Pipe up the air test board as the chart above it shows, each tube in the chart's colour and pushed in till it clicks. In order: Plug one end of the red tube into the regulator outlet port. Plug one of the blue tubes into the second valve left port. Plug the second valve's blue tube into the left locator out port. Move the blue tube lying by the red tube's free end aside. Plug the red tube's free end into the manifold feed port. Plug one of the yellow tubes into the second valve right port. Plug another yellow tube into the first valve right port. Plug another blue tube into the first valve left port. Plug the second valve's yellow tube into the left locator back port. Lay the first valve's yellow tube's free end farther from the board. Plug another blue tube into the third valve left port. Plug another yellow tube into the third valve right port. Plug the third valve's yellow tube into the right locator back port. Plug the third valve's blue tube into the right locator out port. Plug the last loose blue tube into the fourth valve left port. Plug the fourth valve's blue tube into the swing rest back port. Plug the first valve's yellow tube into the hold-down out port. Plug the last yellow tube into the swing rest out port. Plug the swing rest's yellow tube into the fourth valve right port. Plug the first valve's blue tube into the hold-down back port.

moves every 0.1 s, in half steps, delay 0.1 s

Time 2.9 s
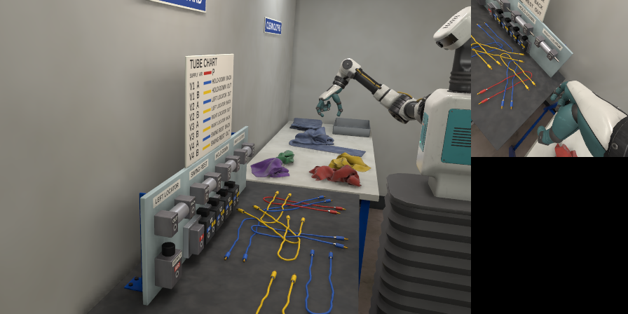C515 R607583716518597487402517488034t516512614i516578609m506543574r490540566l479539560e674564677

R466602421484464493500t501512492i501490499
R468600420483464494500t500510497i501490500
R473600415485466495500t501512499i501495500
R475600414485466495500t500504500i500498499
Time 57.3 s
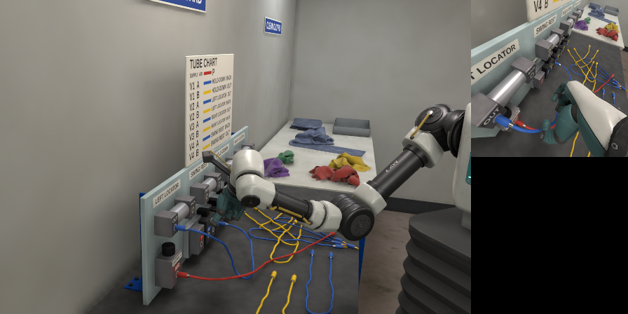C515 R490621506457590493514515598027t516518606i516576607m507544574r490541566l479539560e578608497

R506504501503498499500
R504502500
hold
hold
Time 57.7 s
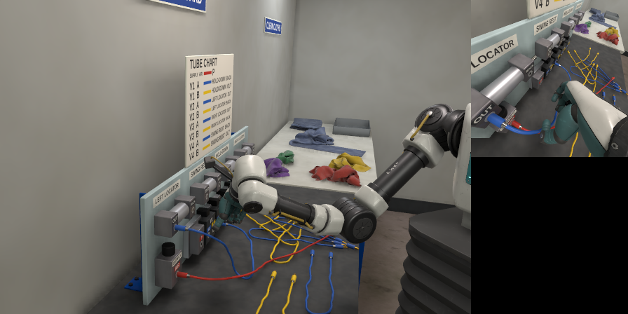C515 R491622506458590493513514598027t516518606i516576607m507544574r490541566l479539560e579609497

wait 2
B500501495
B500502485
B501503474
B501504463
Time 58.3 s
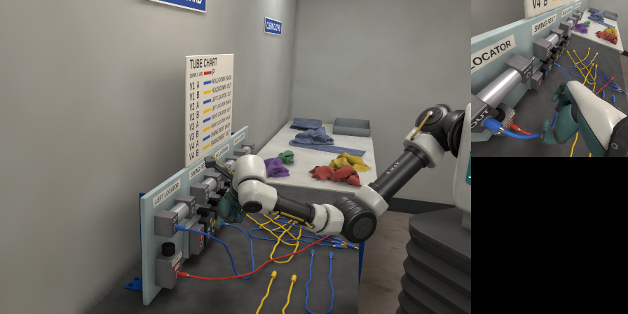C515 R492622510458591494516514598027t516518606i516576607m507544574r490541566l479539560e580609500

B501505453
B501506445
B501507437
B502507430
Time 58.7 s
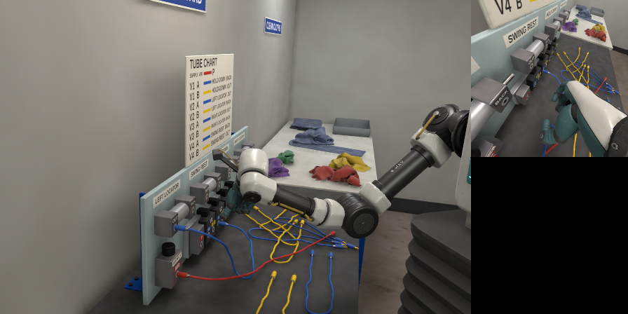C515 R501622535458591502533514594027t516518606i516576607m507544574r490541566l479539560e586609509

B502508426
B502509422
B502509420
B502509418
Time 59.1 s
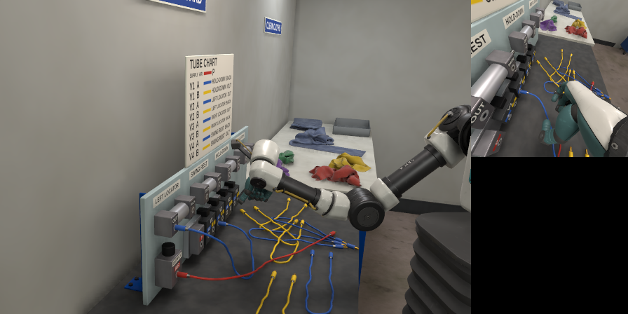C515 R516622561459591510551514585027t516518606i516576607m507544574r490541566l479539560e596609520

B502508419
B502508423
B502508426
B502508431
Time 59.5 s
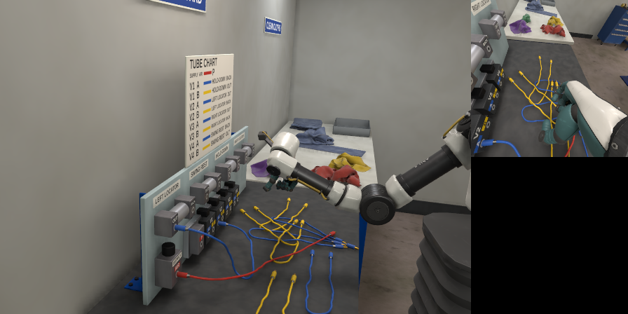C515 R545622591463591520571514569027t516518606i516576607m507544574r490541566l479539560e609609529

B502507439
B501506446
B501505456
B501504466
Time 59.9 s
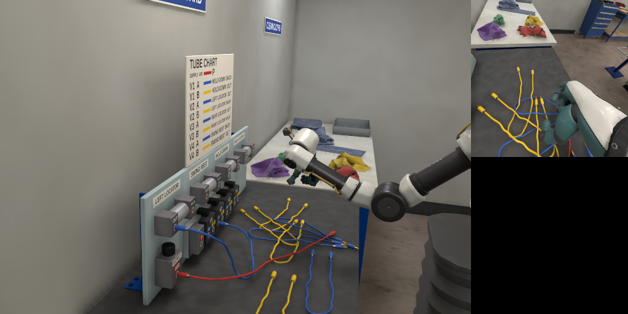C515 R563622603466590526580514558027t516518606i516576607m507544574r490541566l479539560e619609534

B500502477
B500501487
hold
hold
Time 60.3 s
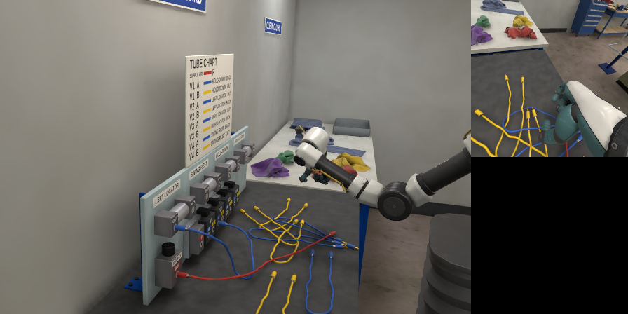C515 R572622608468590528584514553027t516518606i516576607m507544574r490541566l479539560e622609535

hold
R516522490495496491500 B500500500
R531550481490490482500
R550580472484486473500
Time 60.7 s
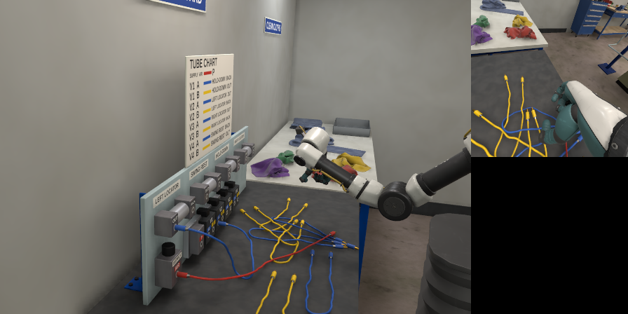C515 R574627606472593524583511555027t516518606i516576607m507544574r490541566l479539560e624611534

R557592467479482469500
R561604466478482466500
R557606467479482469500
R541590477486488478500
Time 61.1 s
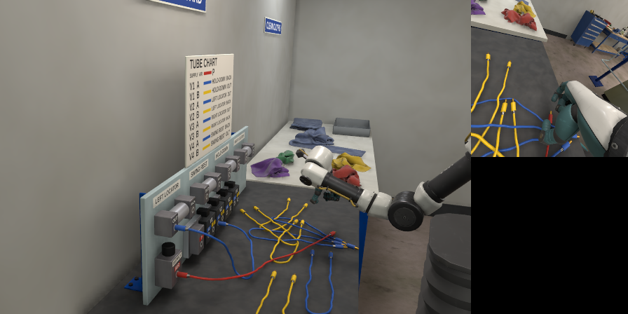C515 R585645601489599510578502563027t516518606i516576607m507544574r490541566l479539560e632618531

R522570486492494488500
R508544493
R502524495
R502508496
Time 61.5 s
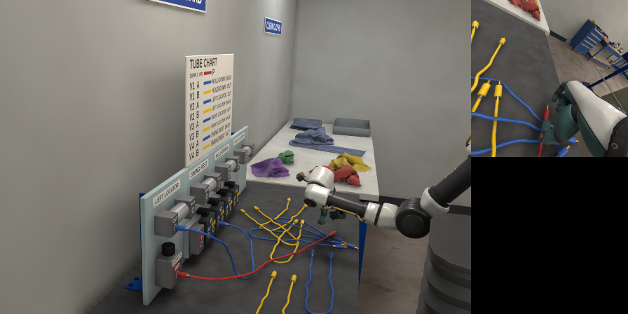C515 R590658598497600504575500566027t516518606i516576607m507544574r490541566l479539560e635620529

hold
hold
hold
R490504502
R479514508500498500500
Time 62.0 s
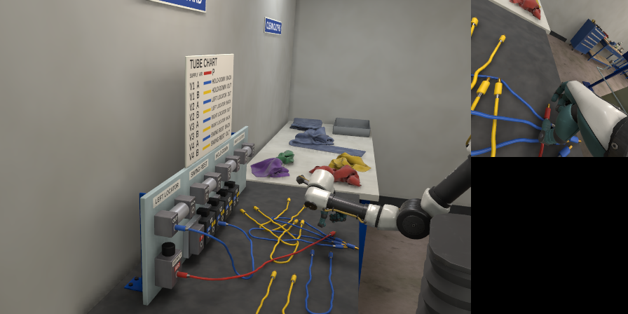C515 R590659598497600504575500566027t516518606i516576607m507544574r490541566l479539560e634620529

R471522511
R471526511
R475532511
R481534509
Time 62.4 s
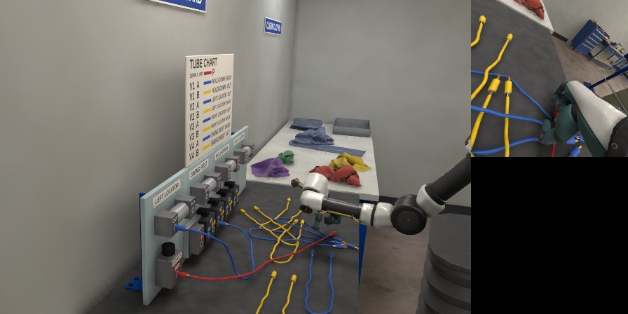C515 R584665600497600504575500566027t516518606i516576607m507544574r490541566l479539560e629616531

R489526504
R496516500
R499506497
hold
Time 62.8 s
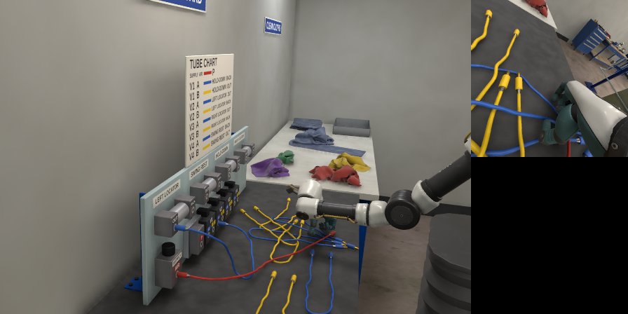C515 R582670602497600504575500566027t516518606i516576607m507544574r490541566l479539560e626614531

R501498498
hold
hold
R502496496500500500500
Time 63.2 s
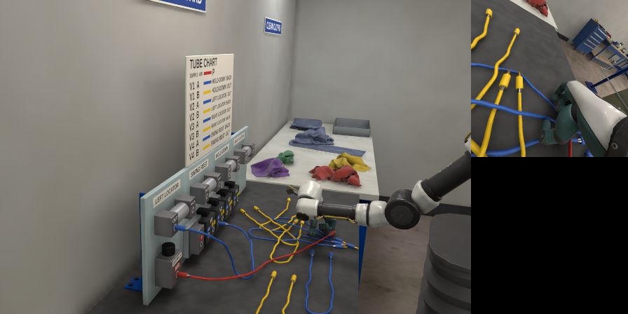C515 R582670602496600504575500567027t516518606i516576607m507544574r490541566l479539560e626614531

Rt501505500i501495500
hold
R501498498i500495500
Ri500495500
Ri500495500
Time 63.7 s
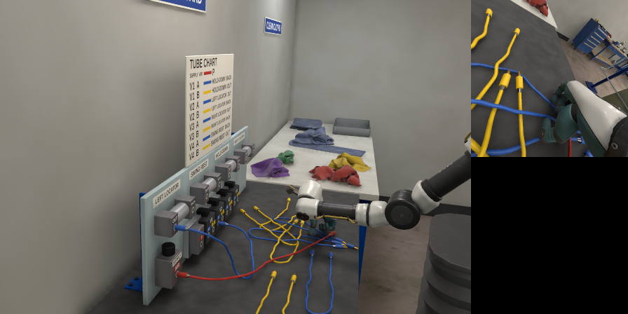C515 R582670601496600504575500567021t517521607i517570607m507544574r490541566l479539560e626614531

Rt500498500i501495500
Ri500495500
Ri500495500
Ri501495500
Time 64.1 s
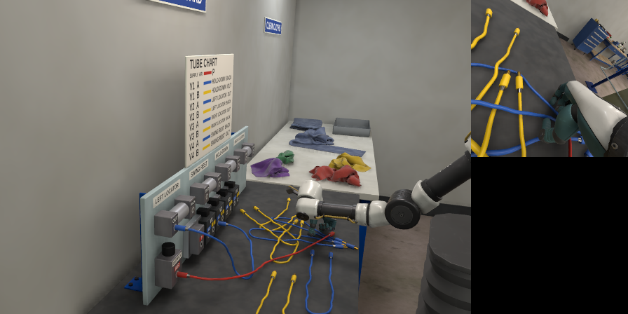C515 R582670602496600504575500566019t517520607i518564608m507544574r490541566l479539560e627614532

Ri501495500
Ri501495500
Ri500495500
Ri500495500
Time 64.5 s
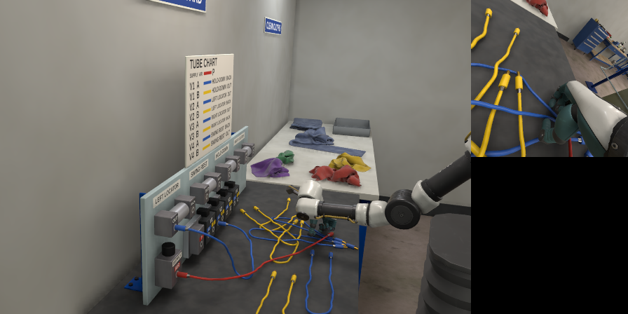C515 R582670602496600504575500566017t517520607i519558608m507544574r490541566l479539560e627614531

Ri500495500
Ri501495500
Ri501495499
Ri501495499
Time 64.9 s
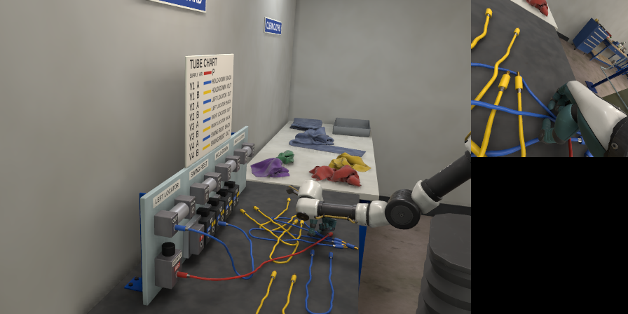C515 R582670602496600504575500567014t517520607i519553608m507544574r490541566l479539560e627614531

Ri500498499
Rt500511497i501492494m500500498r500500499l500500499
Rt502521493i504484487m500500497r500500497l500500497
Rt503528489i505480482m500500497
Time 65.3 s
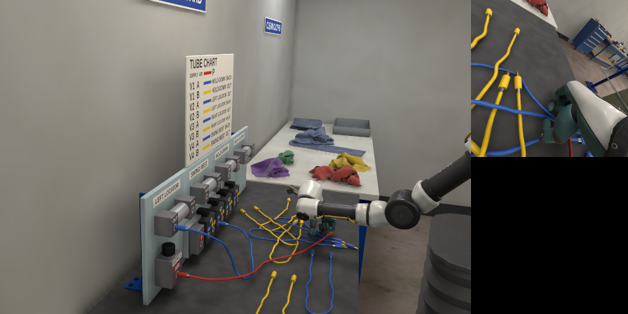C515 R582670602496600503575501567008t517523606i521547605m507544573r490541566l479539559e626614531

Rt503526489i504481484m500500497r500500497l501500497
R504494500t503525487i505480482m500500497r500500497l501501498
R504486500t503525485m500500497l501501498
R503480499t504525483i506478479m500500497r500500497l500500498
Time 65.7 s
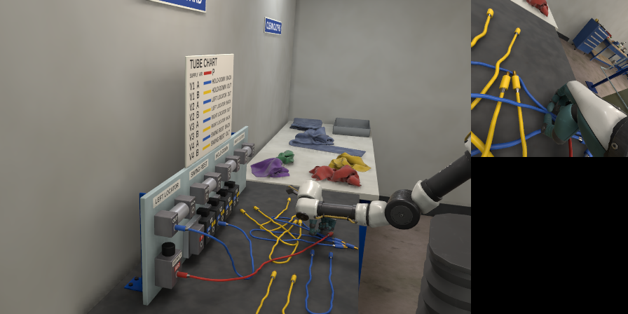C515 R582670602496600504575500567000t517531609i519549608m507544569r490541561l479540555e627614531

R501474498t504525482i506477478m500500497l500500498
R501474498t504525481i506477477m500500497r500500497l500500498
R501480498t504525480m500500497l500501498
R501488498t504525480m500500497r500501498
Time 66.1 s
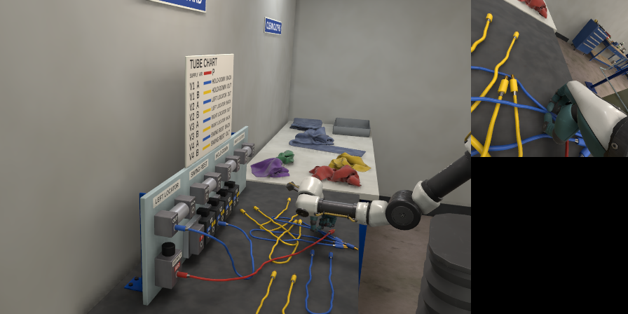C515 R582666602496600504575500567000t517533609i519550609m507544565r490541558l479540553e627614531

Rt504525480l500501499
Rm500501498r499501499l500501499
Rr499501499
hold
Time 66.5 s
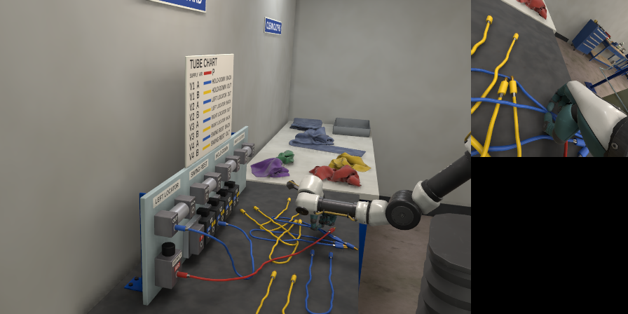C515 R582666602496600504575500567000t517533609i519550609m507545563r490542557l478542552e627614531

Rr500501499
Rr500501499
hold
hold
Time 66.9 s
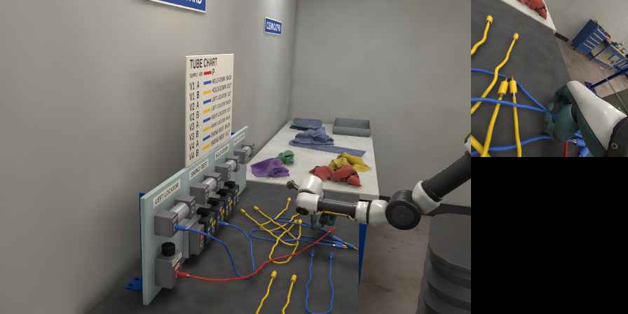C515 R582666602496600504575500567000t517533609i519550609m507545562r490543556l478542551e627614531

R504492515500488500500
R508490535500476500500
R515488555500464500500
R516488567500456500500
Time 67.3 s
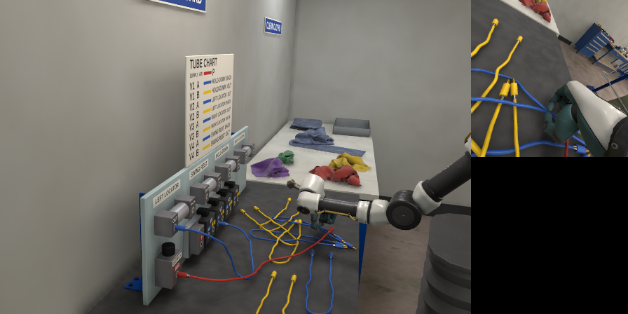C515 R583665606496600503567500574000t517533609i519550609m507545562r490543556l478542551e630615534

R515490568500452500500
R513492568500450500500
R512490565502450501500
R513490563501450503500
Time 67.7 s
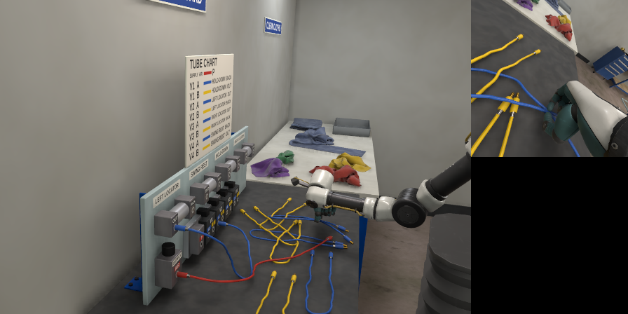C515 R585664620496600501539500592000t517533609i519550609m507545562r490543556l478542551e638616542

R512492560501452503500
R508494559500452500500
R507496556500452500500
R506494555502450501500
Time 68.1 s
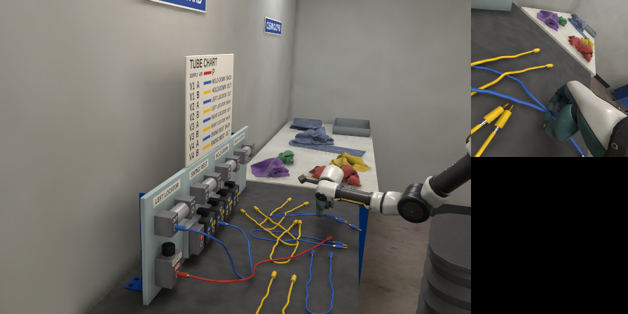C515 R587663633495600500507501600000t518533609i519550609m507545562r490543556l478542551e644613549

R505494553501450503500
R501494551501452503500
R499498550502452501500t503525480
R496502547500456500500
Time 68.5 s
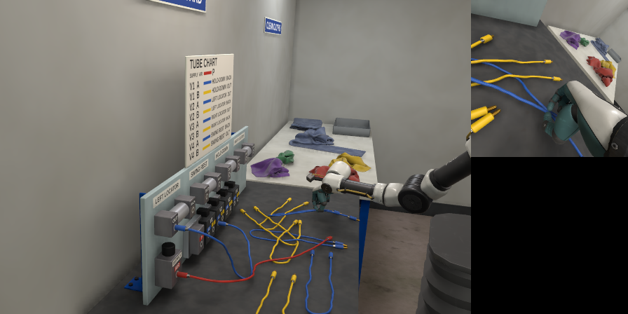C515 R588664645495600498469500595000t519533609i519551609m507545562r490543556l478542551e644607557

R498516530500472500500
R499526513
R500530496
R501516494t502525482i506476478
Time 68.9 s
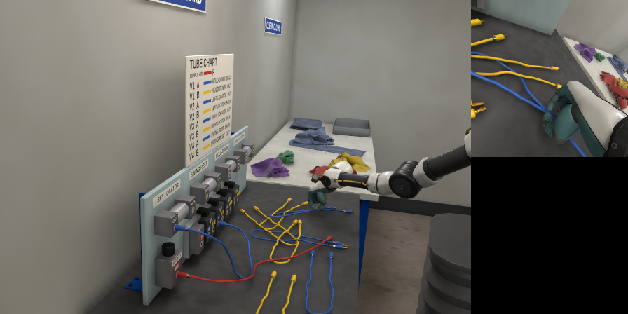C515 R587669650495600497457501590000t519533609i519551609m507545562r490543556l478542551e638599561

R502506495t501518486i504484485m500500502r500499502l500499501
R502500496t499503494i500503495m499499507r500499504l501497503
Rt498493498i498517498r500498508l501498507
Rt498490500i498517499m500499508
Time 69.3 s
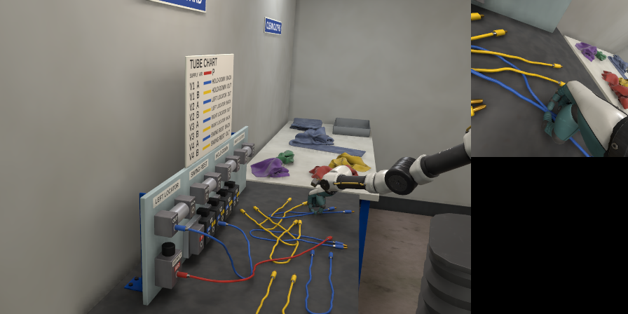C515 R587670650495600497457500590001t519534606i519555608m506544567r490541559l479540553e636597561

R502496495t498488502i498516500l500500504
Rt499495500i499506500m500500504r500500502l500500502
Rt500500499i500501500r500500502
Ri500498500l500500501
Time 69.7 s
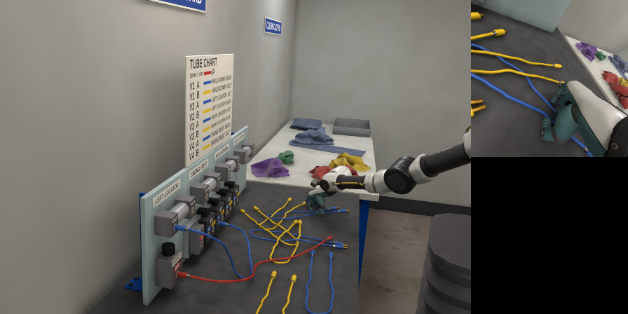C515 R587670650495600497457500590019t517523607i517571607m506544574r490540565l479539559e636597561

Rm500500501
R502492495
hold
R502490496
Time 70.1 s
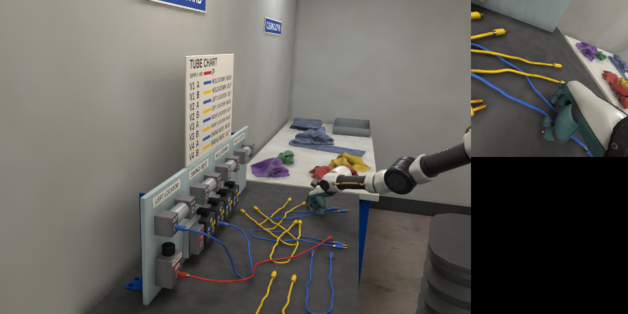C515 R587670650495600497457501590018t517524606i517570607m506544574r490540566l478539559e636598561

R502490496
R502490496
R502484495
R502470496
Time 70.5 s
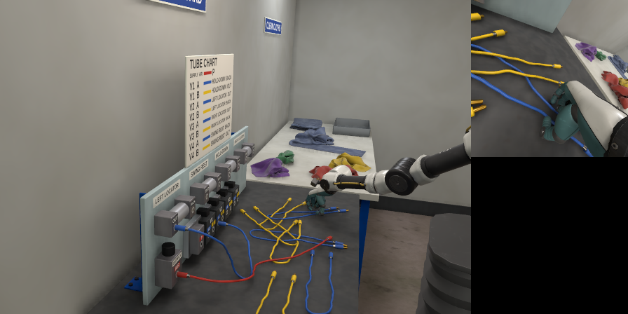C515 R587670650495600497457501590018t517524606i517570607m506544574r490540566l478539559e637599561

R504454495
R503444497
R502458495
R500478496
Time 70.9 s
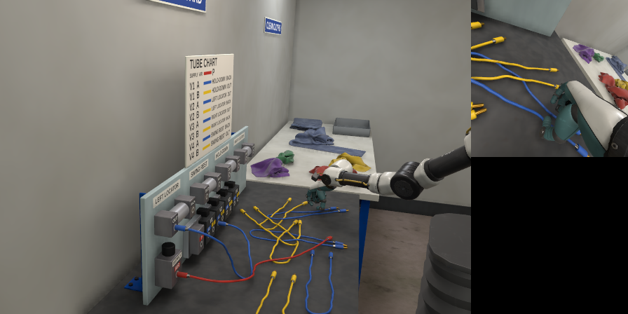C515 R587661650495600498457500590018t517524606i517570607m506544574r490540566l478539559e643602561

hold
hold
hold
R498466490500498500500t500504500i500495500
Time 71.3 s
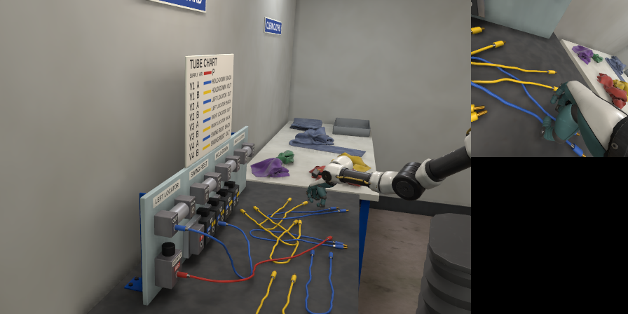C515 R587661650495600497457501590018t517524606i517570607m506544574r490540566l478539559e643602561

R494440480501496498500
R484440444502490496500
R477464406501484494500t500502500i500498500
R472484378501480494500t500501499i500496499m500500499r500500499
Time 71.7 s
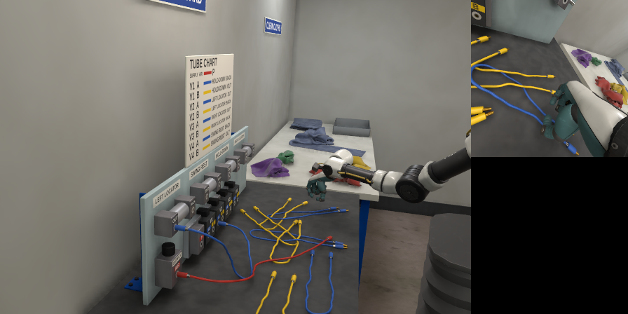C515 R584652640498600498452501588011t517528606i517565607m506544574r490540566l478539559e649608558

R474492368500480496500t501500500i500499500m500499500r500499500
R481498364499480497500t501503499i501495499m500500499r500500499l501500499
R483502363498482499500t500500501i500501501m500500501r500500501l501500500
R488504363499482502500
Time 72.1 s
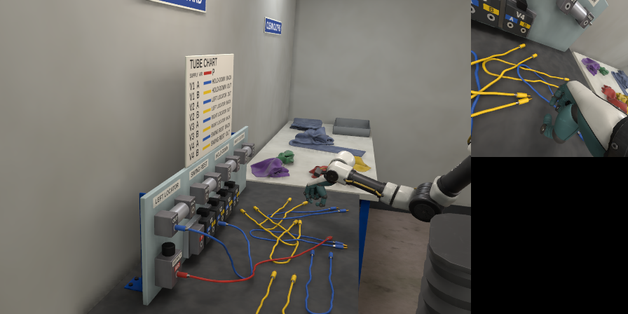C515 R580651618500600499442501581008t518530606i518562607m506543574r490540565l479539559e656619546

R491506364498482504500
R497506362495482506500
R499508368495482506500
R501522397496486505500
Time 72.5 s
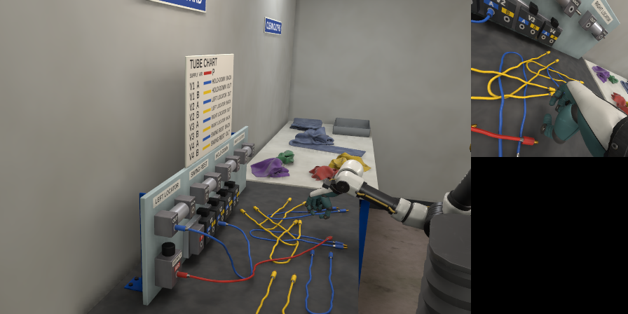C515 R579652588496600497432499573010t517529607i518564608m506543575r490540566l479539559e661628529

R501536430497492503500
R501534468497496503500
R501524487
R500510496
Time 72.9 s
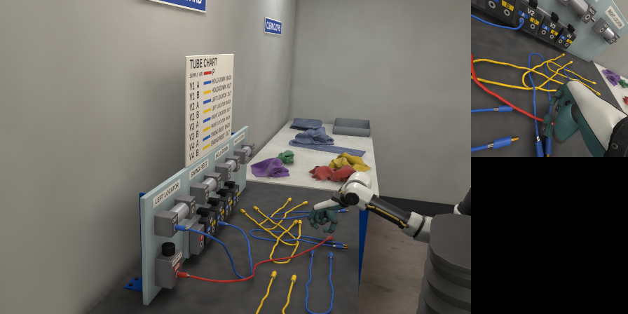C515 R579658579495600495429499570010t517529607i518564608m506543575r490540566l479539559e663631521

R500504496
hold
hold
hold
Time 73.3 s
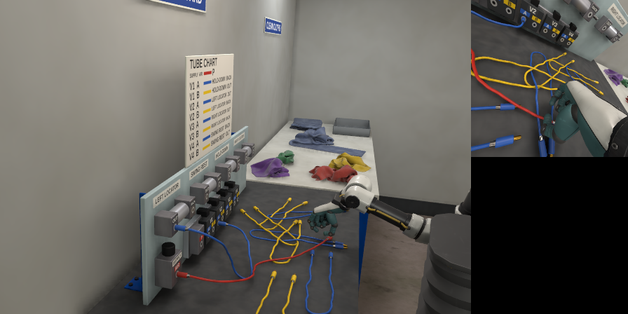C515 R579659579495600495429500570010t517529607i518564608m506543575r490540566l479539559e663631521

hold
hold
R498498499
R497498501
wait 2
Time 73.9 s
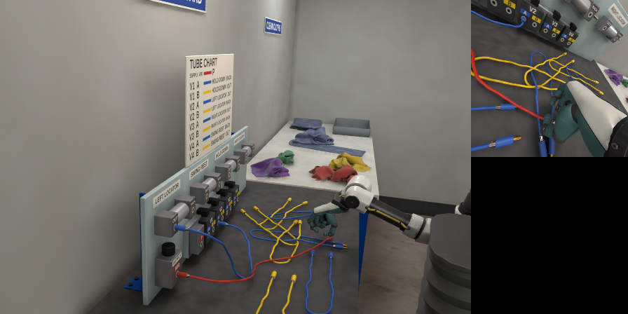C515 R579659579495600495429500570010t517529607i518564608m506543575r490540566l479539559e663631521

hold
R490496484
R479498473501498498500
R474510466
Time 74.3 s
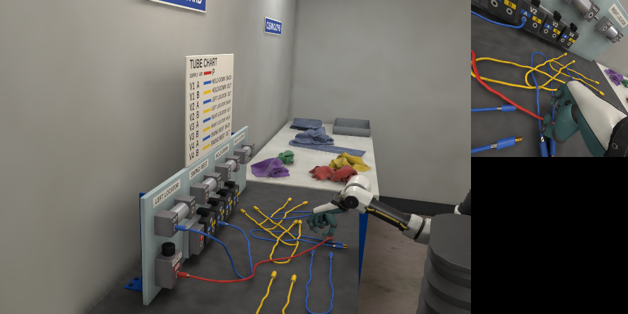C515 R577659577495600495428500570010t517529607i518564608m506543575r490540566l479539559e661631518

R475522469
R482536477
R491540487
R498536495
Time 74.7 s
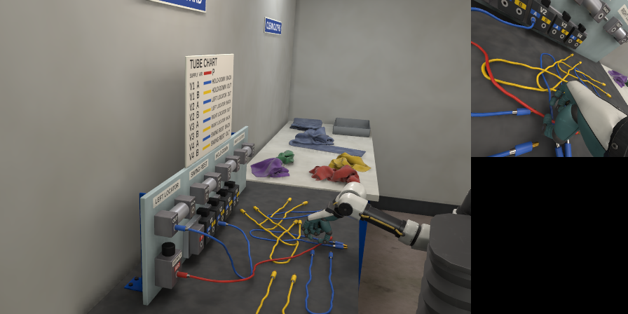C515 R573666572496600495428500569010t517529607i518564608m506543575r490540566l479539559e657631513

R499522497
R501510498
R501504498
hold
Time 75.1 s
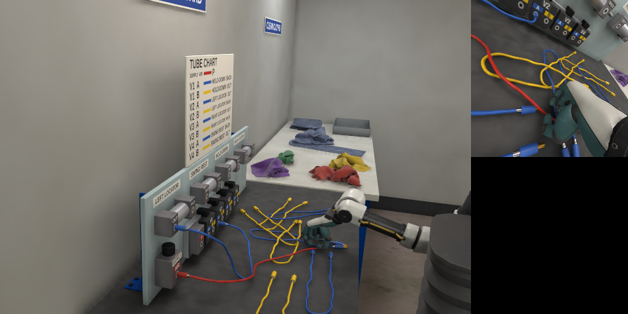C515 R573669572495600495428500569009t517530606i518565608m506543575r490540566l479539559e658631512

hold
hold
hold
Rt500504501i500495500
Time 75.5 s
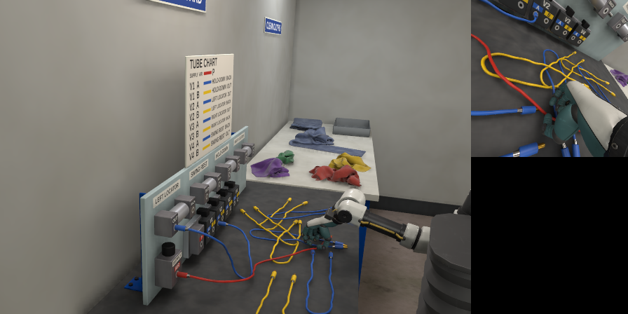C515 R573669572495600495428500569009t517530606i518565608m506543575r490540566l479539559e658631512

hold
Ri500495500
Rt500502500i501494499
Ri501494499
